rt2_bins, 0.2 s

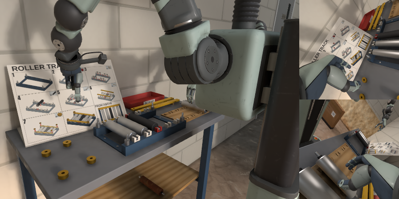R 370 -289 59, -1 1 -100, 0 100 1, 40, tips 13 13 105, 20 65 106, 6 66 105, -8 34 56. L 400 335 192, 0 -1 -100, -91 42 0, 29, tips 13 -11 104, 12 -67 105, 5 -37 62, -8 -34 55. Base. Camera -191 614 375, 67 -68 -29, -71 -71 2

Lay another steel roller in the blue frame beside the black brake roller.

0 128 127 127 128 128 128 127 128 128 128 128 128 128 128 128 128 128 128 128 128 128 128 128 128 128 165 128 128 128 128 128 128 128 128 128 128 128 128 128 128 128
